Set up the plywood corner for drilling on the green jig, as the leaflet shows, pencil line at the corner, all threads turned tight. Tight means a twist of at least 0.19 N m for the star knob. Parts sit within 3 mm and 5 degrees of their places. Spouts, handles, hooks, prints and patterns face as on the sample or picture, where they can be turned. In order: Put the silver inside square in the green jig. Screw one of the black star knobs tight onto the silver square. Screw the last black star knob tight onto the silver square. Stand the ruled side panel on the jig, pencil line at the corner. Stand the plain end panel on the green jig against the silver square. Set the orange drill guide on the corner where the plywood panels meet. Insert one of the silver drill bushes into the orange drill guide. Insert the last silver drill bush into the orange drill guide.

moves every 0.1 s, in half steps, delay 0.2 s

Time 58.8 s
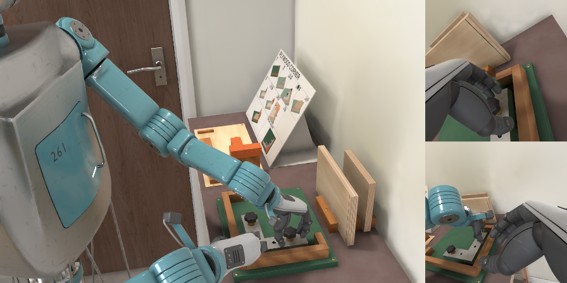C529 R498651420492557581599500510034t515522625i521571625m504571625e411636353 L535688460500600500414500448043t515482624i521424625m504424625e462632499

L482500574
L455500562e469540582
L445500540t496495500e468532562
L457502488t498495500e480516511
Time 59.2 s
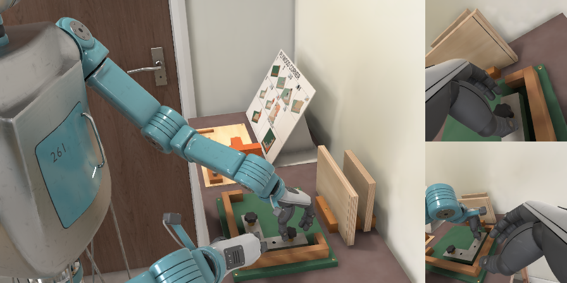C529 R498651419492557582599500510034t515522625i521571625m504571625e411636353 L533688471500600500414500448046t517486625i521425625m504425625e460636511

L481502448t500498500
L519500428
L547498431
L552498463t500501500i501507500
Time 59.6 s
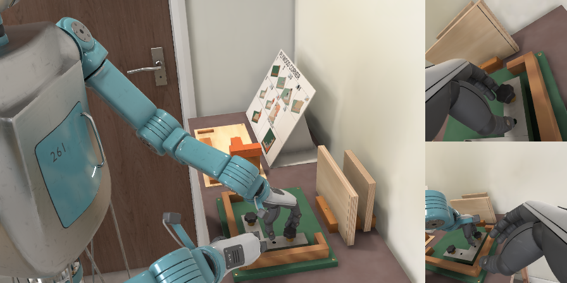C529 R498651420492557581599500510034t515522625i521571625m504571625e411636353 L530688465500600500415500448045t515481624i521419626m504423626e459636507

L543500506i500502500m501504499
L516500551
L484500572
L455500562i500499500
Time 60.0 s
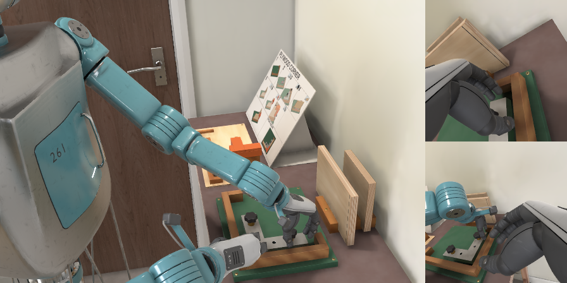C529 R498651419492557581599500510034t515522625i521571625m504571625e411636353 L538688464500600500414500448042t515482624i521425626m504425625e463632502

L443502541t496495499
L457502491e482516512
L483500447t500498500e504496466
L519500428e523474430
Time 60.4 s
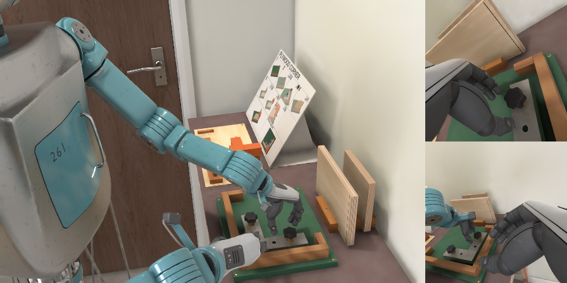C529 R498651420492557581599500510034t515522625i521571625m504571625e411636353 L528688472500600500414500448042t515482624i521425626m504425625e457639513

L547500431e534456418
L552500463i500506499m500502500
L543500506i500502500m500504500
L516498551m500501500
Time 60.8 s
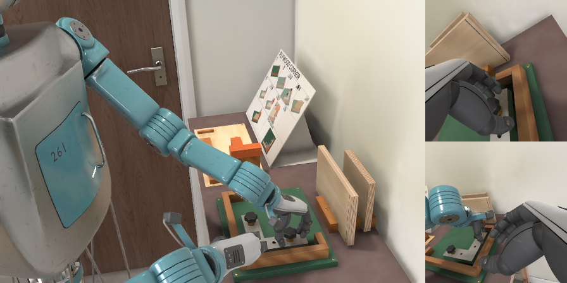C529 R498651419492557581599500510034t515522625i521571625m504571625e411636353 L535688460500600500414500448042t515481624i521424625m504424625e462632499

L482500574
L454502563
L443502541
L458502490t497496500
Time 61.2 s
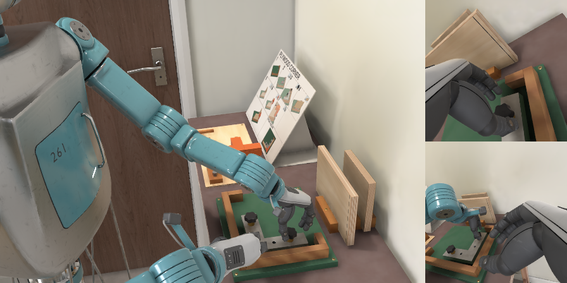C529 R498651419492557582599500510034t515522625i521571625m504571625e411636353 L533688471500600500414500448046t517485625i521425626m504425625e460636511

L483500447t499499500
L518500426
L546500429
L552500463i500506499
